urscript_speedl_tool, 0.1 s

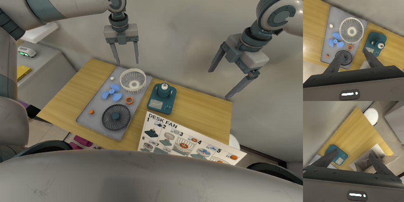R 284 388 312, 0 100 0, 26 0 -97, 128. L -119 420 467, 0 100 -1, 99 0 12, 82. Base. Head 6 60. Camera 1510, 0 87 49, 100 0 0

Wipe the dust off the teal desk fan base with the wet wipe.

speedl(in_tool([-0.003, -0.003, 0.004, 0.01, 0.00, 2.09]), a=5) # right
rq_move(0) # right
speedl(in_tool([0.052, -0.075, 0.195, 0.01, 0.00, -0.43]), a=5) # left
rq_move(144) # left
set_base([0.000, 0.000, 0.00])
set_head([0.00, 0.00])
